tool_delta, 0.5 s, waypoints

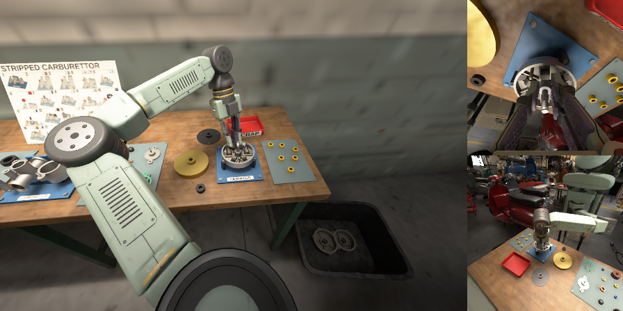R -2 390 445, 19 95 -26, 82 0 58, 18. Base. Head -5 46. Camera 482, 0 72 69, 100 0 0

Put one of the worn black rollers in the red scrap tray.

R501500512500500500500 B500500500
